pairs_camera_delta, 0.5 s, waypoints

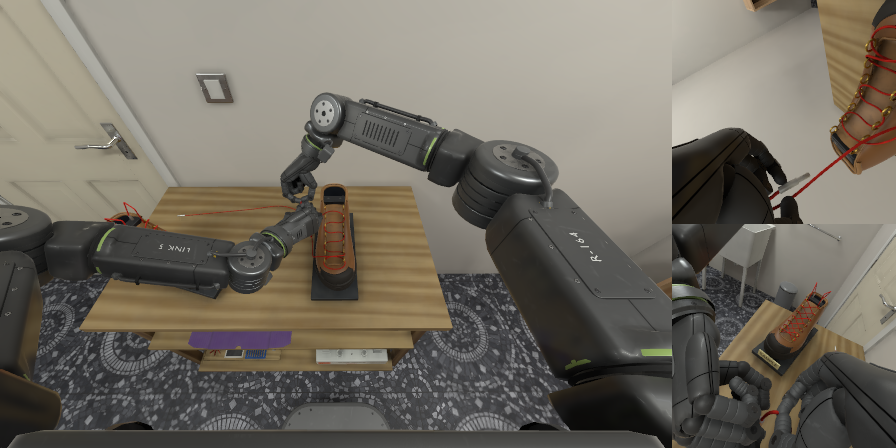R -77 -47 561, 13 82 55, -98 1 21, 0, tips 13 34 90, 16 42 92, 6 37 54, -9 35 48, -18 34 44. L -79 -30 573, -17 -57 80, -98 14 -11, 6, tips 14 -26 90, 15 -53 92, 5 -36 62, -8 -34 56, -19 -33 49. Base. Head 0 50. Camera 715, 0 -64 -77

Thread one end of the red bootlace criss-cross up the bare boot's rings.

R: position x=+0 y=+0 z=+0 grip=+1 thumb thumb_x=+2 thumb_y=+5 thumb_z=-2 index index_x=+0 index_y=-5 index_z=-3 middle middle_x=+0 middle_y=+0 middle_z=+0 ring ring_x=+0 ring_y=+0 ring_z=+0 little little_x=+1 little_y=-1 little_z=+1 | L: position x=+3 y=+0 z=-1 rotation rx=+3.5 ry=-3.7 rz=+3.1 grip=+1 thumb thumb_x=+0 thumb_y=+0 thumb_z=+0 index index_x=+0 index_y=+0 index_z=+0 middle middle_x=+0 middle_y=+0 middle_z=+0 ring ring_x=+0 ring_y=+0 ring_z=+0 little little_x=+0 little_y=+0 little_z=-1 | base forward=+0 left=+0 turn_left=+0.0 | head pan=-0.1 tilt=+0.0
